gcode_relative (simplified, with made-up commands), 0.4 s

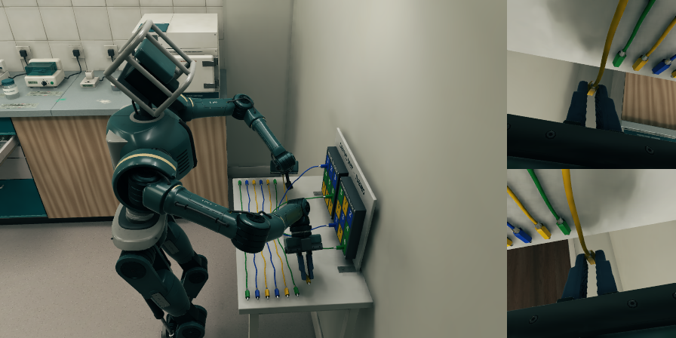R 505 -291 68, 8 -69 -71, 99 11 1, 12. L 503 272 69, 9 70 -71, -99 11 -2, 12. Base. Camera 272 -1084 1016, 6 82 -56, 100 -7 1

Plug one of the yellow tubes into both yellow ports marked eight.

T1 G91 G1 X-1.5 Y22.5 Z57.0 A0.2 B0.2 C16.5 S0.2
T2 G91 G1 X-0.7 Y-21.8 Z55.7 A0.3 B0.1 C-16.8 S0.3
